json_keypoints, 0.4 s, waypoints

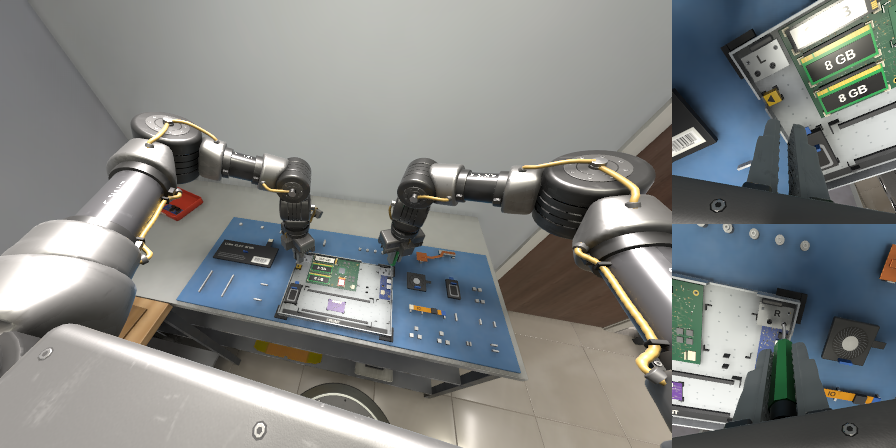R 535 -61 119, 0 0 -100, 47 -88 0, 16. L 481 228 99, -8 6 -99, -62 -79 0, 9. Base. Head 14 48. Camera 126 19 692, 65 16 -74, 24 -97 0
{"right": {"points": [534.6, -60.8, 238.7, 526.3, -45.5, 118.7, 542.9, -77.0, 118.8]}, "left": {"points": [490.3, 220.4, 218.0, 471.7, 216.7, 98.6, 489.7, 239.6, 98.7]}, "base": [0.0, 0.0, 0.000], "head": [0.243, 0.836]}

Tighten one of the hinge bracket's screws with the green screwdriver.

{"right": {"points": [535.2, -61.8, 234.5, 539.0, -52.8, 114.5, 531.6, -71.4, 114.5]}, "left": {"points": [491.1, 220.1, 217.6, 472.2, 216.4, 98.3, 490.5, 239.6, 98.3]}, "head": [0.241, 0.836]}
